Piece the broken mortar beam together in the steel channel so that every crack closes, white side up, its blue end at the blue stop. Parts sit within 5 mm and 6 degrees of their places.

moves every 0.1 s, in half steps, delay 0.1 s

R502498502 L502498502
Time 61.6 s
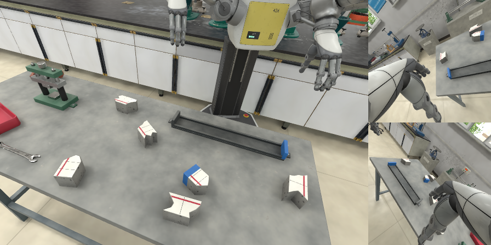C541 R498555446500600500507500400104t509490633i525612635m507613635r489613631e490475552 L611568403500600500493500600104t509510633i525388635m506387635r489387631e690509464

B502499498
B508495494
B517489487
B526483480
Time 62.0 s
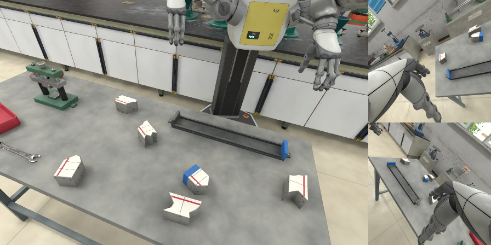C541 R495554445500600500505500400104t509490633i525612635m507613635r489613631e487475551 L607567400500600500495500600104t509510633i525388635m506387635r489387631e686510459

B533478474
B540474469
B546470464
B551466460
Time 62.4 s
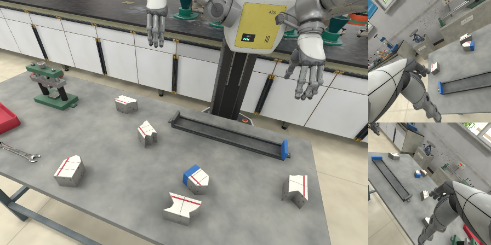C541 R471555438500600500495500400104t509490633i525612635m507613635r489613631e477475545 L579567382500600500505500600104t509510633i525388635m506387635r489387631e667510437

B554464457
B557462455
B558461454
B557461455
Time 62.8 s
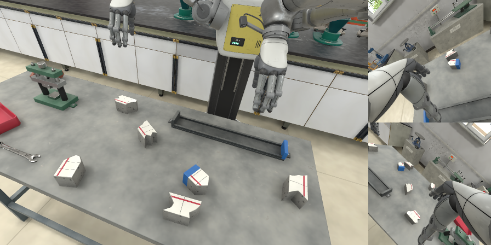C541 R445555433500600500484500401104t509490633i525612635m507613635r489613631e460475539 L545568366500600500516500599104t509510633i525388635m506387635r489387631e635510408

B556462456
B553464458
B549467461
B544471465
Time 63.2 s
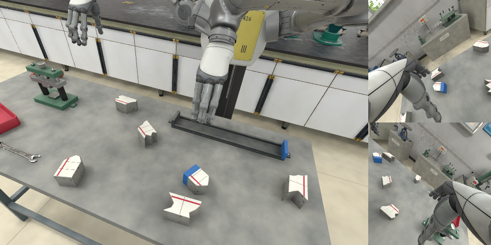C541 R415555432500600500472500404104t509490633i525612635m507613635r489613631e444475535 L507568353501600500528500596104t509510633i525388635m506387635r489387631e602509384

B538475470
B531480476
B523485482
B514491489
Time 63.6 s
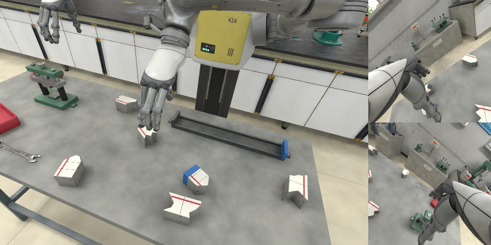C541 R397555433500600500465500406104t509490633i525612635m507613635r489613631e434475534 L482568347501600500535500594104t509510633i525388635m506387635r489387631e580509371

hold
hold
B500500500
hold
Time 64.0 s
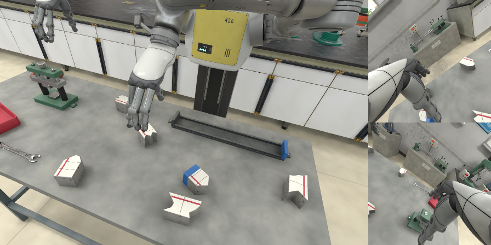C541 R397554433500600500465500407104t509490633i525612635m507613635r489613631e433475534 L482567347500600500535500593104t509510633i525388635m506387635r489387631e578509370

Lr499511501
Lr499545493
Li501500500r500563468
Lr501552444
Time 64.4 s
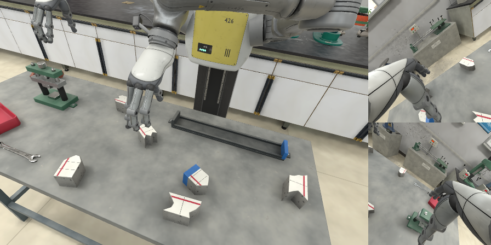C541 R396555433500600500464500407104t509490633i525612635m507613635r489613631e432475533 L481568347500600500536500593104t509510633i525388635m506387635r487445611e577510370

Lr502523451
hold
Lr500500492
Lt500498501i500501500
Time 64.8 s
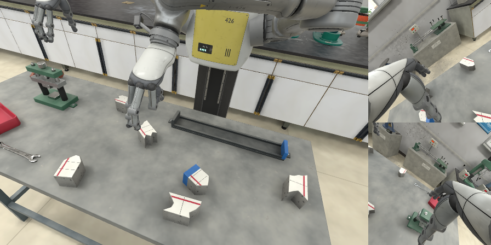C541 R396555433500600500464500407104t509490633i525612635m507613635r489613631e432475533 L481568347500600500536500593104t509510633i526388635m506387635r489456573e577509370

L510504499500502500500t501494501i500504501m500504500
L523512494500506500500t501491501i500507501m500507500
L540526486500512500500t502490500i500510500m500510500
L555540477500516500500i500511500m500511500
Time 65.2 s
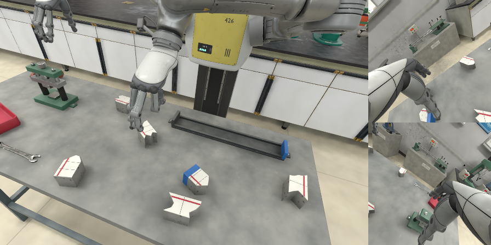C541 R396555433500600500464500407104t509490633i525612635m507613635r489613631e432475533 L484570345501600500540500592090t510501635i526396636m506395635r489457572e582511368

L567550471500520502500i500509499m500511500
L574558469500522502500t500498499i500503500m500505500
L580562468500524500500t501497500i500504500m500504500
L580562468502526500500t501495500
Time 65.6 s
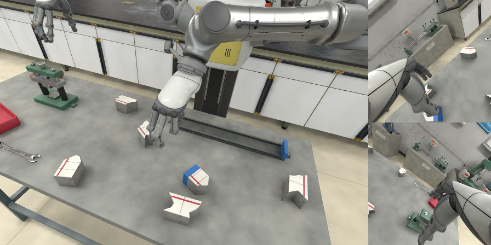C541 R396555433500600500464500407104t509490633i525612635m507613635r489613631e432475534 L498582339500600499553500585076t511496634i526404636m506404635r489457572e599519365

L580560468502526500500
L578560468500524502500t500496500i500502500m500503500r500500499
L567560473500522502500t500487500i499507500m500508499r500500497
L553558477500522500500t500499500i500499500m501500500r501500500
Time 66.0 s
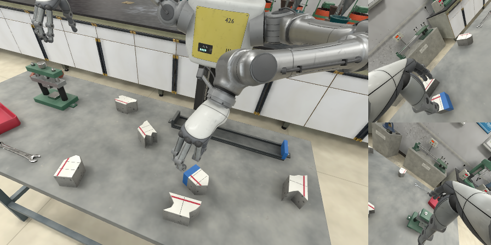C541 R396555433500600500464500407104t509490633i525612635m507613635r489613631e432475534 L513595332500600500567500574064t512489634i525409636m506409635r489457571e615528365

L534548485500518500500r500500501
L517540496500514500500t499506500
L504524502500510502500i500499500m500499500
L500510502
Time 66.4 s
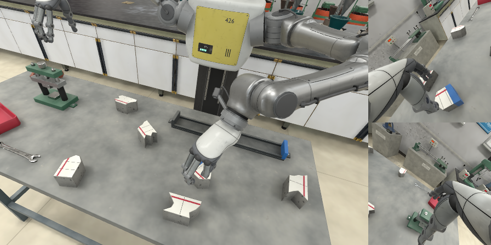C541 R396555433500600500464500407104t509490633i525612635m507613635r489613631e432475534 L517603330500600500575500566069t512491634i526406636m507407635r489457572e620534365

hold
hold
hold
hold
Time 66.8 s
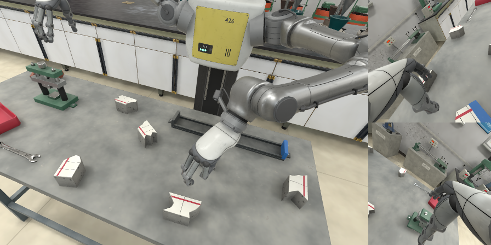C541 R396555433500600500464500407104t509490633i525612635m507613635r489613631e432475533 L517604330499600500575500566070t512492634i525406636m507407635r489457572e620535365

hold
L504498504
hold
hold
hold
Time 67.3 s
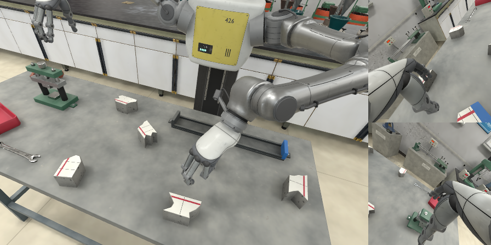C541 R396555433500600500464500407104t509490633i525612635m507613635r489613631e432475533 L517604330499600500575500566070t512492634i525406636m507407635r489457572e620535365

L504482500
L505466507
L515462532
L526470561
L536484584
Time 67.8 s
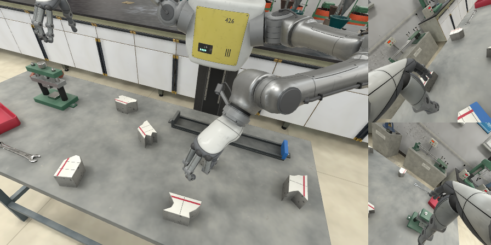C541 R396555433500600500464500407104t509490633i525612635m507613635r489613631e432475534 L519598334499600500575501566070t512492634i525406636m507407635r489457572e624530367

L541494593502500498500e538474518
L538508584
L529520567
L518530540
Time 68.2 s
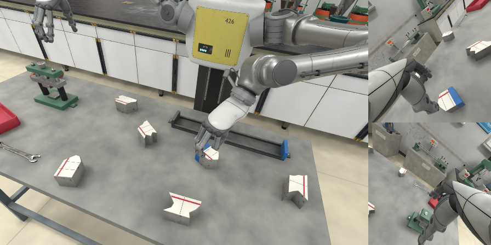C541 R396555433500600500464500407104t509490633i525612635m507613635r489613631e432476534 L526598351500600500575500566070t512492634i525406636m507407635r489457572e631527370

L508532517
L502520502
hold
hold
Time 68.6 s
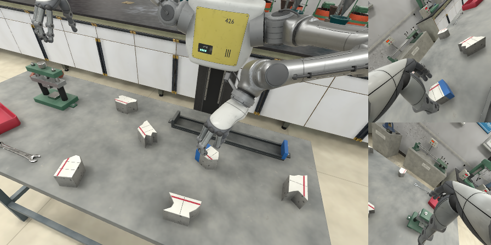C541 R396555433500600500464500407104t509490633i525612635m507613635r489613631e432476533 L528603354500600500575500566070t512492634i525406636m507407635r489457572e631529369

hold
L502510502
L500524502t500499500i500501500m500502500
L498538502t501496500i500504500m500505500
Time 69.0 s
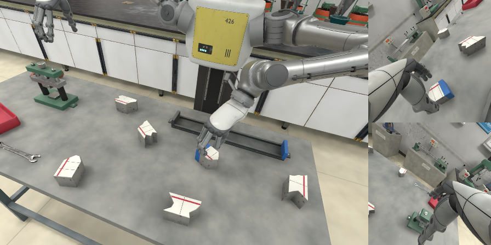C541 R396555433500600500464500407104t509490633i525612635m507613635r489613631e432476533 L528605354500600501575499566069t512492634i525406636m507407635r489457572e631531369

L498544500
L500542500t500499500i500500499m500501500
L502536500t500490499i500505499m500505499r500500498
L502524500t500499500i500501500m500501500r501500500
